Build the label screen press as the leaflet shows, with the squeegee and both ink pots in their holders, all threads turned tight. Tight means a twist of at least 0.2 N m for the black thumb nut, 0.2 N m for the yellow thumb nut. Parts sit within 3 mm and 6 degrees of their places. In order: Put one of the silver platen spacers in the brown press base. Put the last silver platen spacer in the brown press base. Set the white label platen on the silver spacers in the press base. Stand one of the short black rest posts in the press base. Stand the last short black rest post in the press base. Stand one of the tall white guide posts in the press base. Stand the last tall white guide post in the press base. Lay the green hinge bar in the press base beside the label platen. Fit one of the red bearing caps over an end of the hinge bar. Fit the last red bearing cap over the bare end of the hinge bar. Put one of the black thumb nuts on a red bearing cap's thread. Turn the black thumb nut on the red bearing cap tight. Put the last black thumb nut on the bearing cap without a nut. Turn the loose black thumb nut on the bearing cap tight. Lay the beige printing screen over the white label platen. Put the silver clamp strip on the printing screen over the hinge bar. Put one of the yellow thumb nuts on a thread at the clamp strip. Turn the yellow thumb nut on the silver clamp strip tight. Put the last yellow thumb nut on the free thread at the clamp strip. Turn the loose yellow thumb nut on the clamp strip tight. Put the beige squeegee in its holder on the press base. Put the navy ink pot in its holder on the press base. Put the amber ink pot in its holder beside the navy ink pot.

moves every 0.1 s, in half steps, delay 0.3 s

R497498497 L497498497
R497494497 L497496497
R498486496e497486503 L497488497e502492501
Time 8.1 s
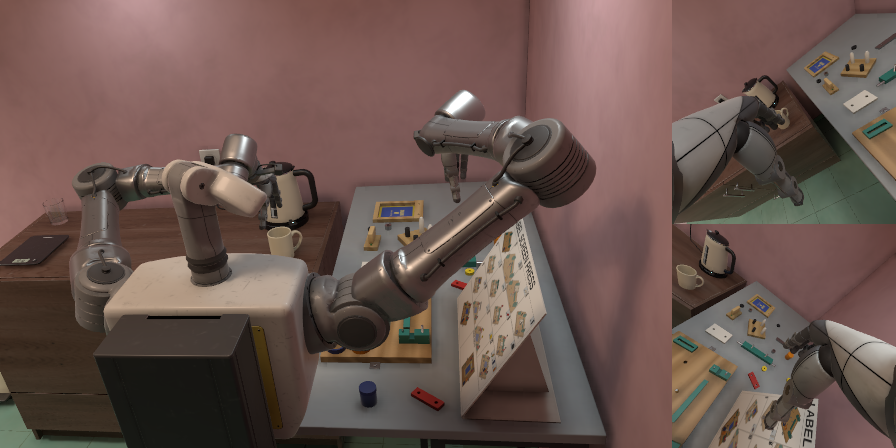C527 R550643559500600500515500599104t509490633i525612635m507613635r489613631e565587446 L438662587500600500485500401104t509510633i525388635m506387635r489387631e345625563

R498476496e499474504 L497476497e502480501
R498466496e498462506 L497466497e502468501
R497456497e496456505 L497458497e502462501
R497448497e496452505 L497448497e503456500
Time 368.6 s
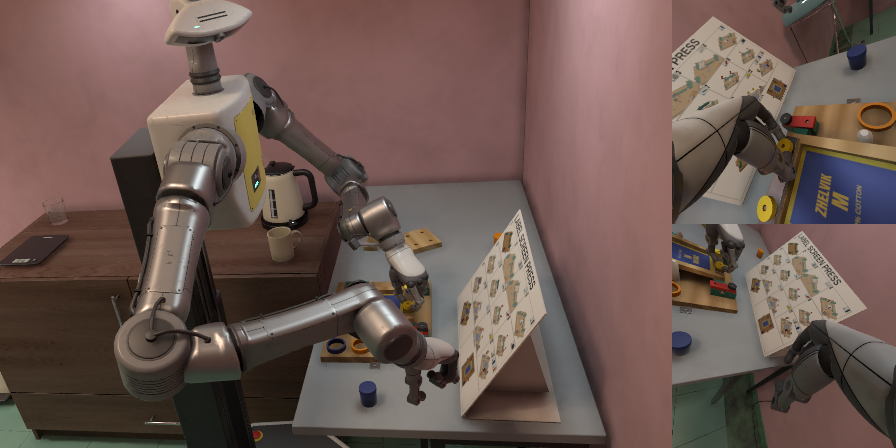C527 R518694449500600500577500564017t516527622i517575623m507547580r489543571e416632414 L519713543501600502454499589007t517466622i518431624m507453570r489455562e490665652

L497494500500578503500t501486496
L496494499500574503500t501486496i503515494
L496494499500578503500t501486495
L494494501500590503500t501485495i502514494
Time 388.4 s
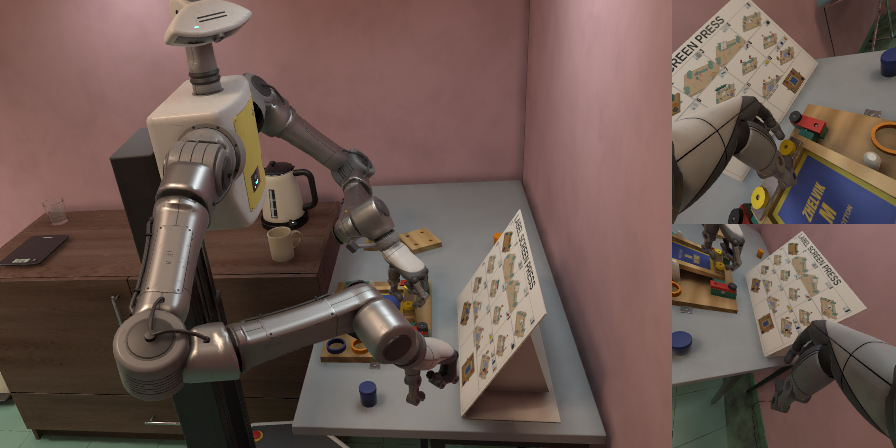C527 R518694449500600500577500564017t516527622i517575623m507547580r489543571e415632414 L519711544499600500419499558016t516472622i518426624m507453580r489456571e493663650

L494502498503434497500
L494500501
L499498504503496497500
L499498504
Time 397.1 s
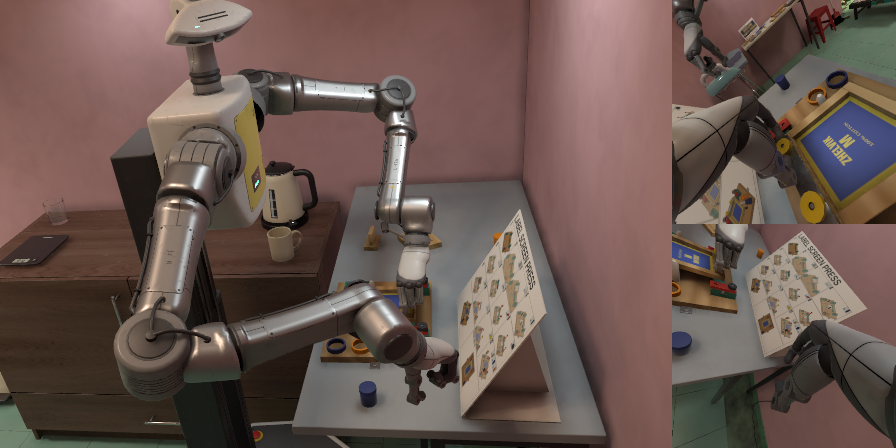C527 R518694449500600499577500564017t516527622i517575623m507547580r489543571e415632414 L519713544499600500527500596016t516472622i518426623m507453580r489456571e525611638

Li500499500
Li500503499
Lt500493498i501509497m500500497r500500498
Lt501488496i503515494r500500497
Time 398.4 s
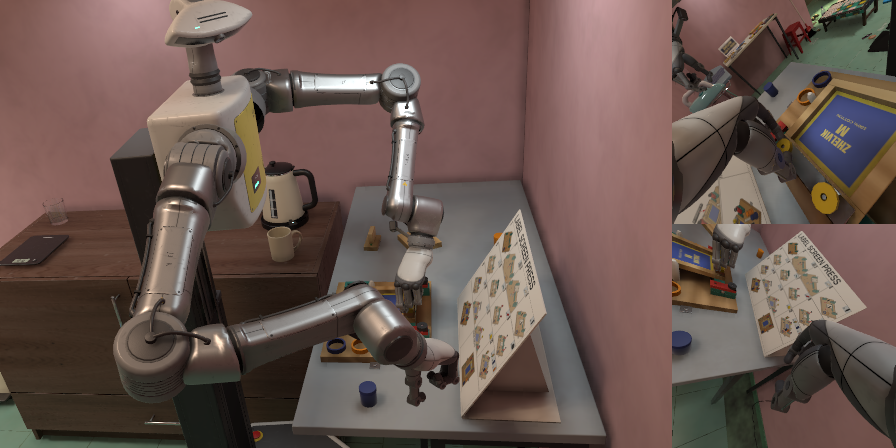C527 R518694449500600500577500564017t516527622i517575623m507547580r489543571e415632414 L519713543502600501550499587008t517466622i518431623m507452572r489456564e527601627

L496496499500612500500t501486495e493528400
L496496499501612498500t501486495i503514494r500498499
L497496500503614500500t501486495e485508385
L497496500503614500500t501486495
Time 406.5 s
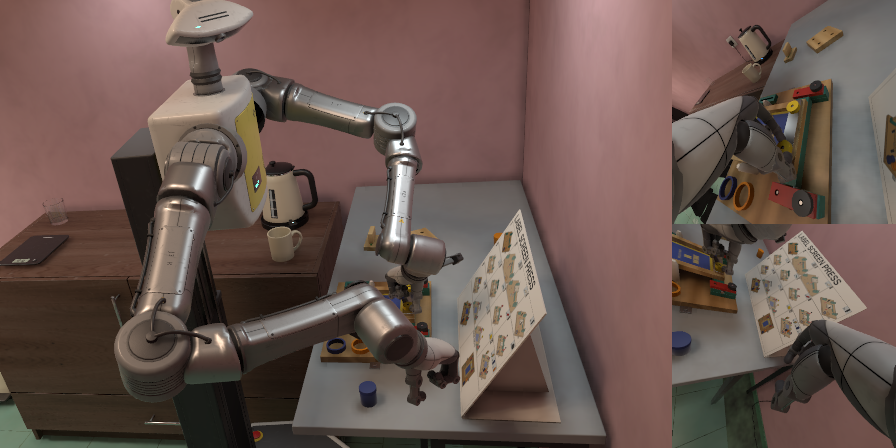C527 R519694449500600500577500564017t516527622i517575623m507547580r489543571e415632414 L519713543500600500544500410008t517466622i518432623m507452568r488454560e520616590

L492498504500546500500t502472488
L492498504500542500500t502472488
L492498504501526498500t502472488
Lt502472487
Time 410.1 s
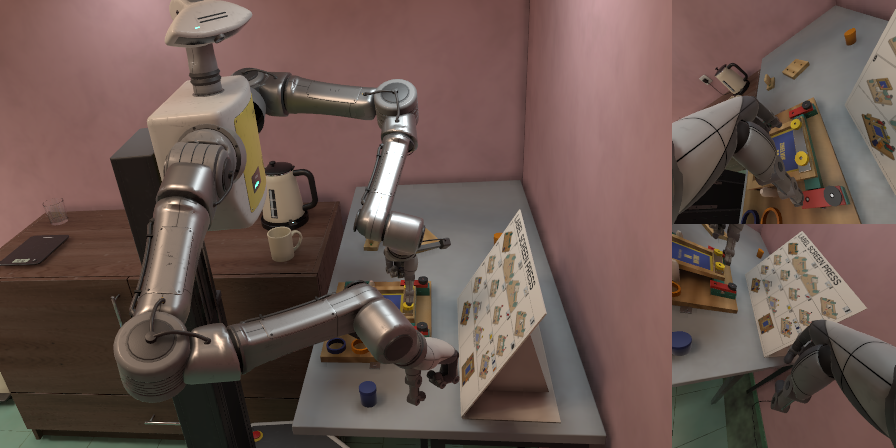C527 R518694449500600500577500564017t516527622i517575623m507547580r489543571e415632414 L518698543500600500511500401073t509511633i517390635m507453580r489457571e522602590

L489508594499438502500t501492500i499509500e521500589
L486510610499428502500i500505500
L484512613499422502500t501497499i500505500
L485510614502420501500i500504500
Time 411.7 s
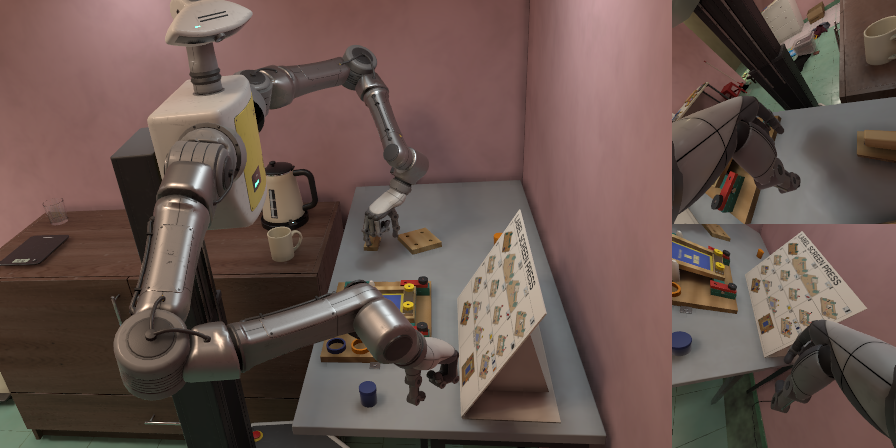C527 R518694449500600500577500564017t516527622i517575623m507547580r489543571e415632414 L509708627500600500585500553047t511493634i516406636m507453581r489457572e502598687

L487512600500434500500e414484549
L490508574500450500500e442490530
L494504546498468499500
L497502520500484500500
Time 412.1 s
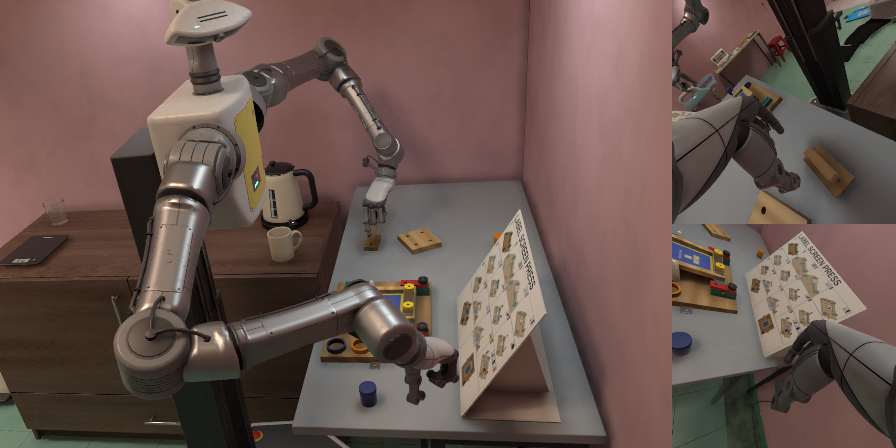C527 R518694449500600500577500564017t516527622i517575623m507547580r489543571e415632414 L506710651500600500543500590048t511493634i516405636m507453581r489457572e480593705

hold
L498498499
hold
hold
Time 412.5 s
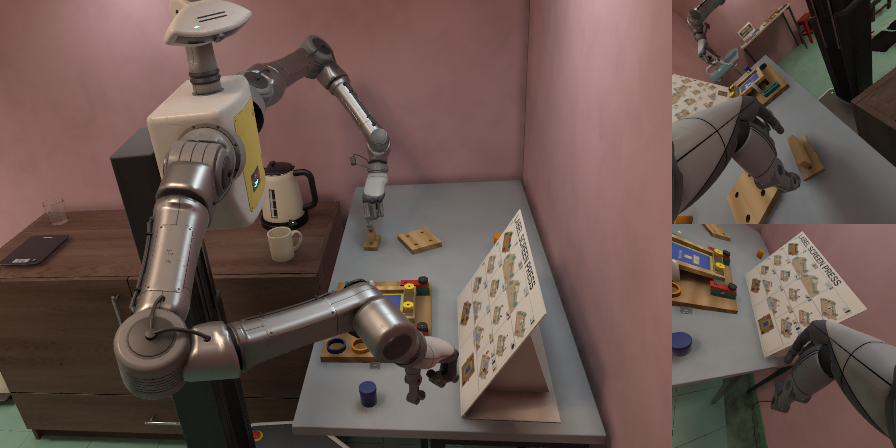C527 R518694449500600499577500564017t516527622i517575623m507547580r489543571e416632414 L505711659500600499522501597048t511493634i516405636m507453581r489457572e471591710

hold
L498500499
hold
hold
L498498499
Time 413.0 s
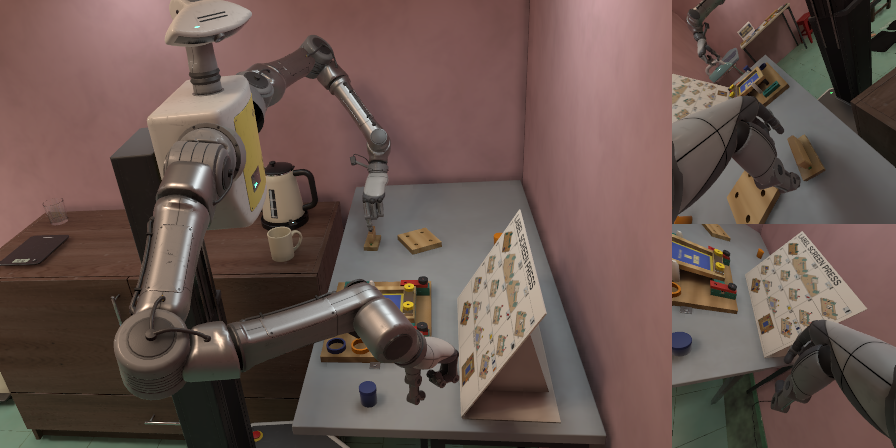C527 R518694449500600499577500564017t516527622i517575623m507547580r489543571e416632414 L505711659500600500523500597048t511493634i516405636m507453581r489457572e471591710

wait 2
L493506497t500498500i500503500
L488516493500498497500t500496500i500504500m500500499r500500499
L488528493t501483499i501517499m500500497r500500497
L491534495t500499500i500501500m500500499r500500499
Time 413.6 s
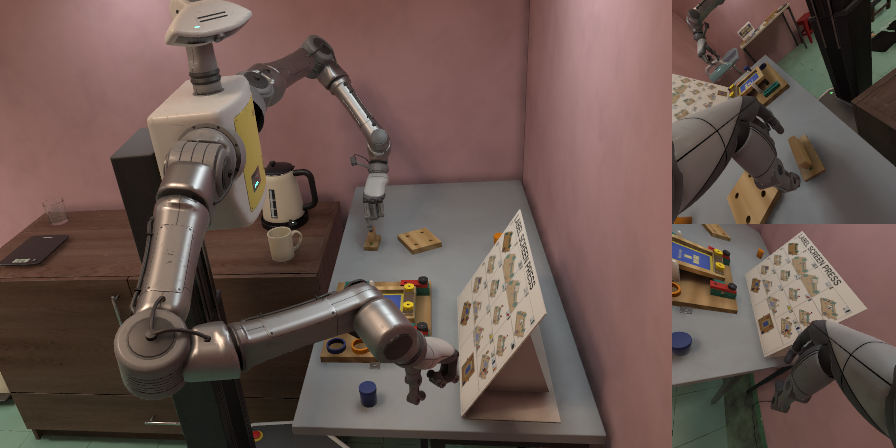C527 R518694449500600499577500564017t516527622i517575623m507547580r489543571e416632414 L505711659499600500523500597048t511493634i516405636m507453581r489457572e471591710

L495530496t500503500i500496500m500500501r500500501
L497522500t499506500i500492500
Lt500502500i500497500
L497502500
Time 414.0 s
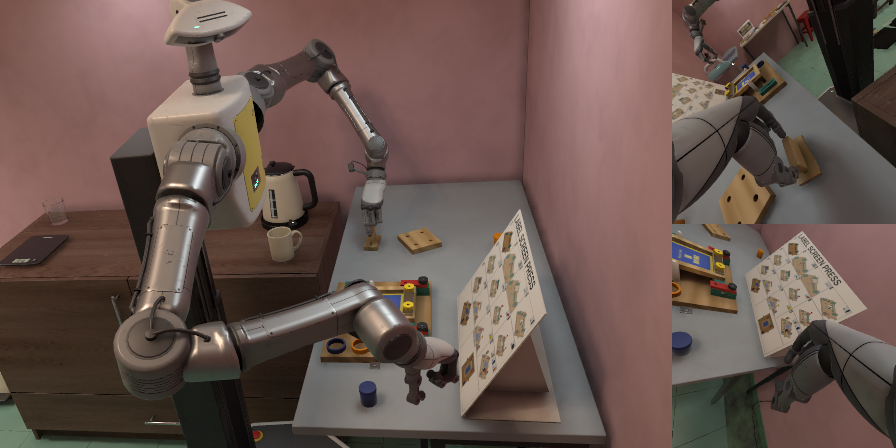C527 R518694449500600499577500564017t516527622i517575623m507547580r489543571e416632414 L503717658501600499522500598034t513485634i516415635m507453579r489457570e472595709

hold
hold
Li500502500
Lt501497500i500505500
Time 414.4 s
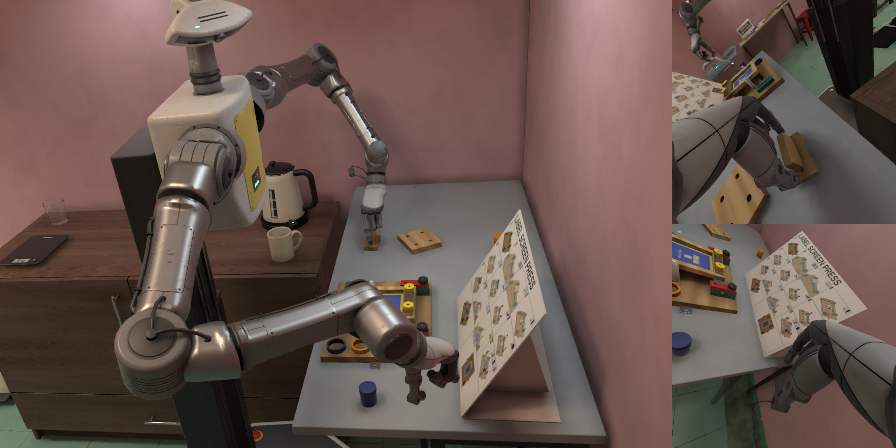C527 R518694449500600499577500564017t516527622i517575623m507547580r489543571e416632414 L503720658501600499522500598043t512490634i516408635m507453580r489457572e473597709

hold
Li500505500
Lt500497500i500505500
Li500505500
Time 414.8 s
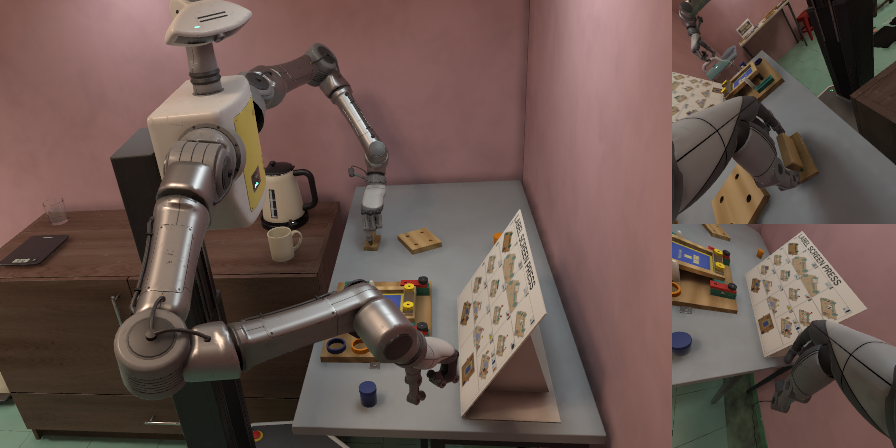C527 R518694449500600499577500564017t516527622i517575623m507547580r489543571e416632414 L503720658501600500522500598040t512489634i516411635m507453580r489457572e473597709

Lt500497500i500505500
Lt500499500i500503500
Lt500493500i501508499m500500498r500500498
Lt501486498i502515497m500500496r500500497
L497496500t501483498i502516497r500500497
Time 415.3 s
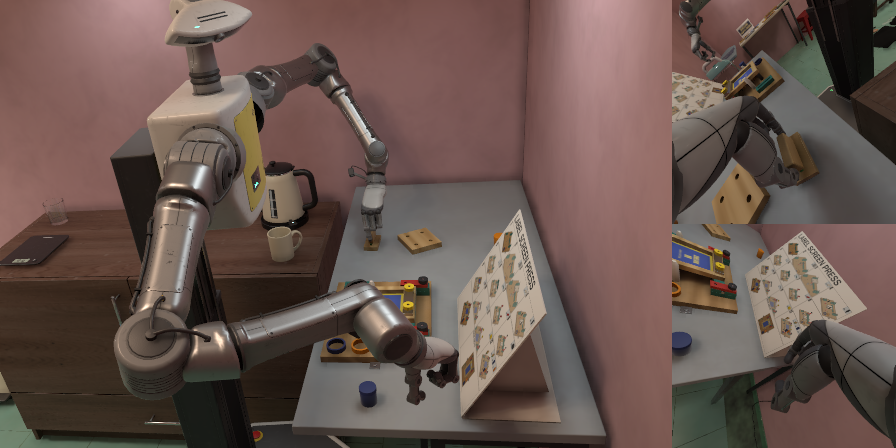C527 R518694449500600499577500564017t516527622i517575623m507547580r489543571e416632414 L503720658501600500522500598035t513486634i516417636m507453580r489457572e473597709

L497488500t501482498i501517497m500500497r500500497
L498474499t501482498i501517497m500500497r500500497e499482502
L498452496500502500500t501482498m500500497r500500497e496466502
L496434486500508500500t501482497m500500497r500500497
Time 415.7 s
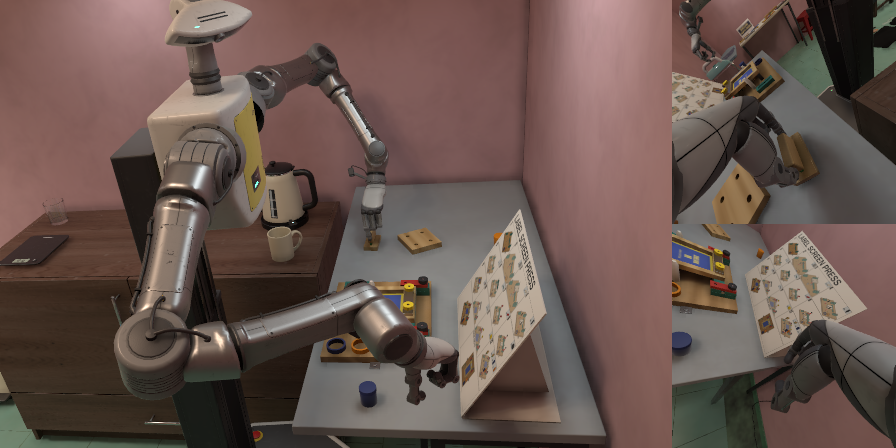C527 R518694449500600499577500564017t516527622i517575623m507547580r489543571e416632414 L503719658501600500522500598033t513485634i517419635m507453577r489456568e473597709

L488434457500528500500t501482497m500500497r500499497
L482448427502548501500t501482498m500500497r500499497
L479472401502562501500t501482498m500500497r500499497e574504462
L478492387500572500500t501482498m500499497r500499498e598520445
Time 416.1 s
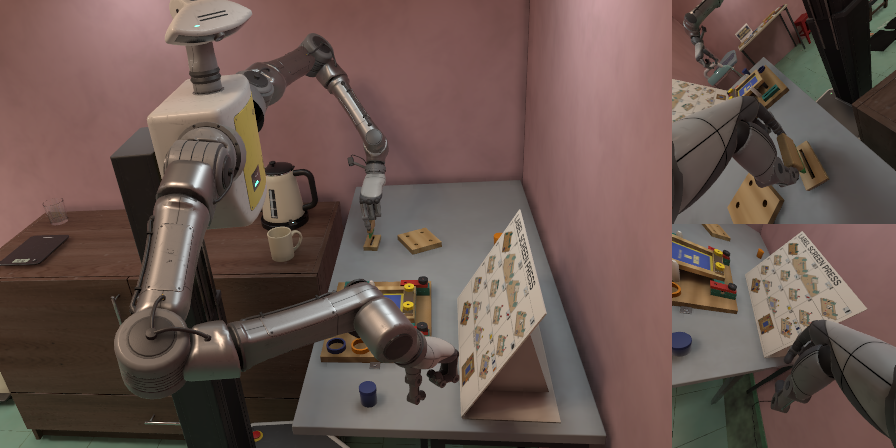C527 R518694449500600499577500564017t516527622i517575623m507547580r489543571e416632414 L503708655501600500527500596033t513485634i516418635m507453573r489456564e470590710

L476500383500574500500t501482498e608530430
L473500383499574502500t501482498r500498499e613534414
L472498385499574502500t501482498
L472498385500574500500t501482498
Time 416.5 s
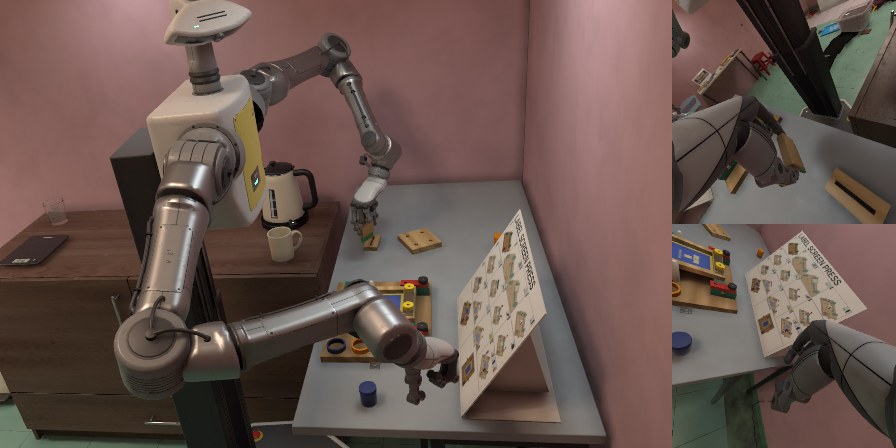C527 R518694449500600499577501564017t516527622i517575623m507547580r489543571e416632414 L498704633501600500570500572033t513485634i516418635m507452569r489455561e484590702

L473500383500574500500t501482497
L475504390500570500500t501482497e588534352
L481518412500556500500t501482497e564530369
L485530442498538499500t501483498e534536409
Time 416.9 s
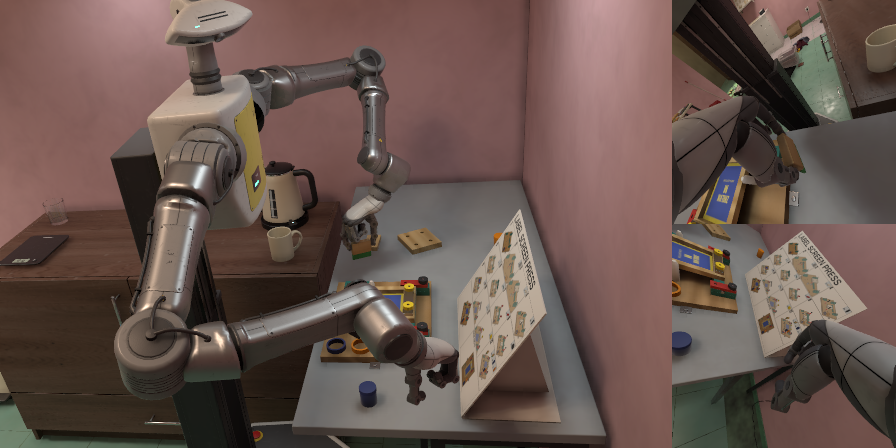C527 R518694449500600499577501564017t516527622i517575623m507547580r489543571e416632414 L492704607500600500597500523034t513485634i516418635m507452568r489453560e508597680

L490528474498518499500t501483498e514528454
L494518498t501482498
L498508506t501482498
Lt501482498
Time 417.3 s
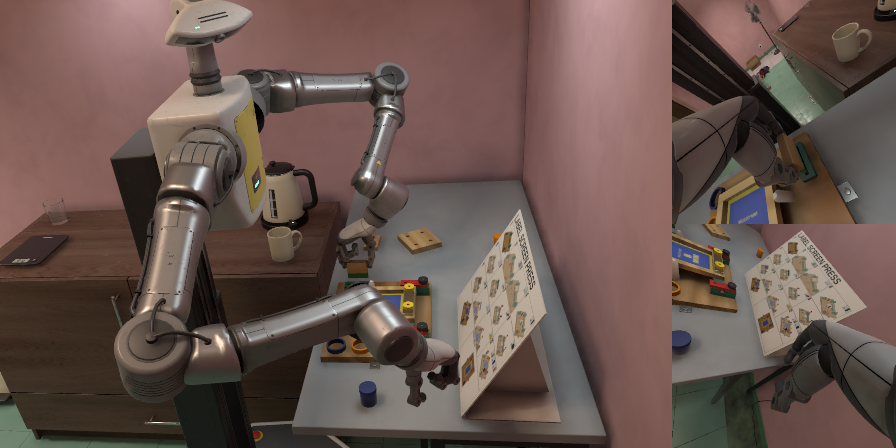C527 R519694449500600500577500564017t516527622i517575623m507547580r489543571e416632414 L489708590500600500599500485033t513485634i516418635m507452568r489453560e522605653

L500500500t501482498
Lt501482497
Lt501482497
L496502502499498502500t501482497
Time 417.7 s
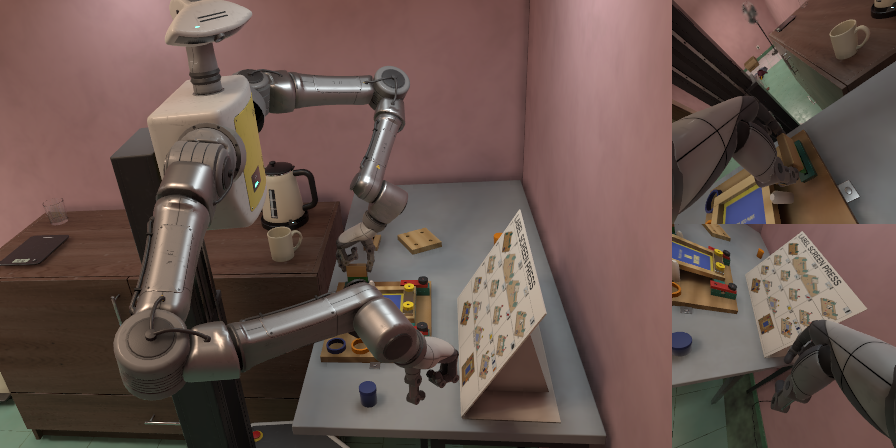C527 R518694449500600499577500564017t516527622i517575623m507547580r489543571e415632414 L489710590500600500599500485033t513485634i516418635m507452568r489453560e522607651

L493506502t501483498
L496508502497498500500t501483498
L497508500t501483498
L499510502t501482498
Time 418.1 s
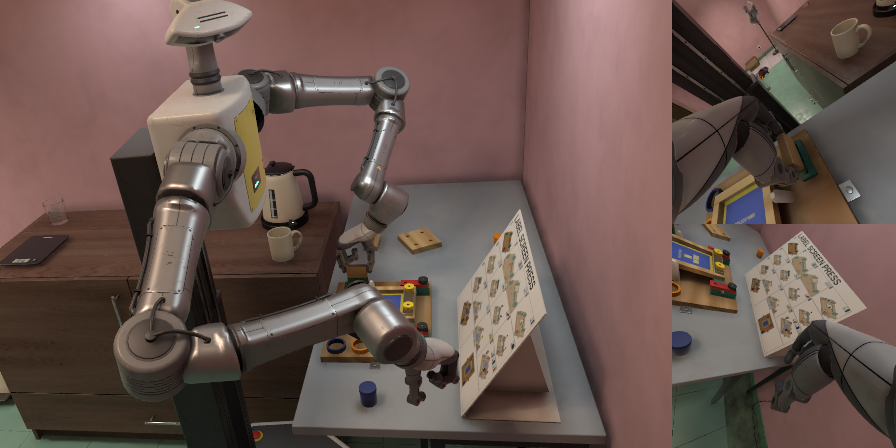C527 R518694449500600500577500564017t516527622i517575623m507547580r489543571e415632414 L489711590500600499599500486033t513485634i516418635m507452568r489453560e522608651

L497510503t501482498
L497510503t501482498
L499508502t501482497
L499508502t501482497
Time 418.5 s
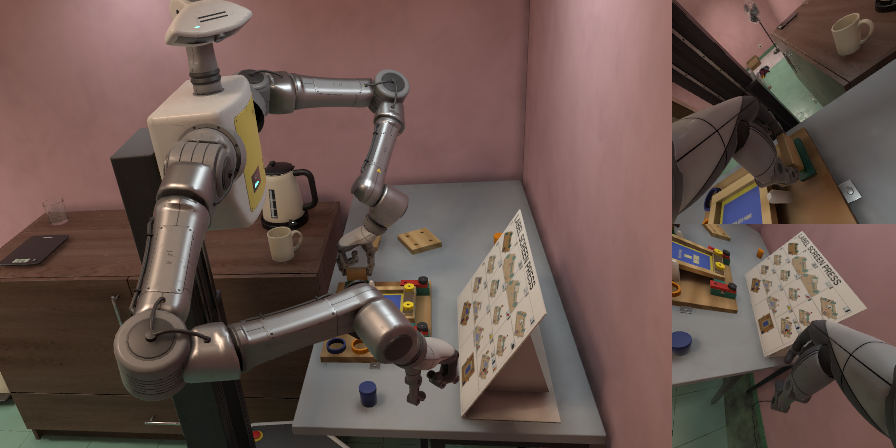C527 R518694449500600500577500564017t516527622i517575623m507547580r489543571e415632414 L488713590500600499599500487034t513485634i516418635m507452568r489453560e522610652

L497508500t501482497
Lt501483498
L497500503t501483498
Lt500482498
